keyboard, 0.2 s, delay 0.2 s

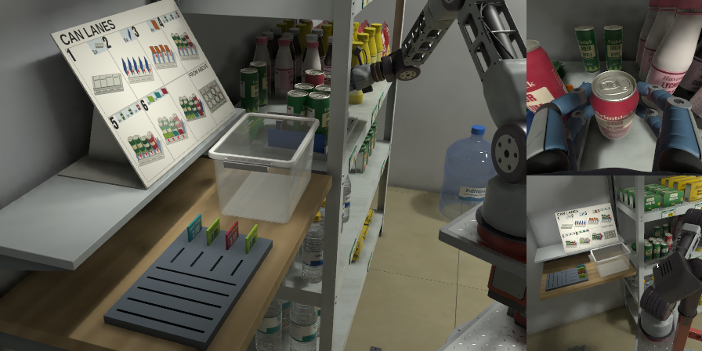R 195 511 1691, -90 34 28, 30 0 95, 56, tips 19 -36 146, 18 37 146, -18 37 146, -18 -37 146. Base. Camera 600, 0 44 90, 100 1 0

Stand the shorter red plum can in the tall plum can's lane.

> d30 f1 s12 x15
